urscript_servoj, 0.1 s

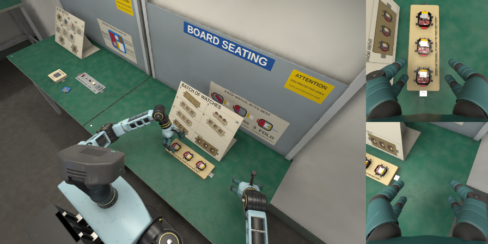R joints 73 92 -70 122 -92 57 -83, 483 -326 985, 51 25 -82, 43 -90 -1, 87, tips 19 -52 131, 19 52 131, -19 52 131, -19 -52 131. L joints 43 32 -38 101 -105 92 -132, 480 80 908, 0 -51 -86, -100 -1 0, 79, tips 19 49 129, 19 -47 129, -19 -47 129, -19 47 129. Torso joints 662. Base. Camera 63 -309 1891, 46 38 -81, 64 -77 0
servoj([1.2779, 1.5992, -1.2257, 2.1335, -1.5974, 1.0033, -1.4561]) # right
rq_move(55) # right
set_thumb([0.019, -0.052, 0.131]) # right
set_index([0.019, 0.052, 0.131]) # right
set_middle([-0.019, 0.052, 0.131]) # right
set_ring([-0.019, -0.052, 0.131]) # right
servoj([0.7551, 0.5598, -0.6649, 1.7620, -1.8371, 1.6122, -2.3021]) # left
rq_move(75) # left
set_thumb([0.019, 0.049, 0.129]) # left
set_index([0.019, -0.047, 0.129]) # left
set_middle([-0.019, -0.047, 0.129]) # left
set_ring([-0.019, 0.047, 0.129]) # left
set_torso([0.662])
set_base([0.000, 0.000, 0.0000])

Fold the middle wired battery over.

rq_move(56) # right
set_ring([-0.019, -0.051, 0.131]) # right
servoj([0.7527, 0.5839, -0.6232, 1.8779, -1.8160, 1.6277, -2.1528]) # left
rq_move(2) # left
set_thumb([0.019, 0.065, 0.131]) # left
set_index([0.019, -0.064, 0.131]) # left
set_middle([-0.019, -0.064, 0.131]) # left
set_ring([-0.019, 0.064, 0.131]) # left
set_base([0.000, 0.000, -0.0002])
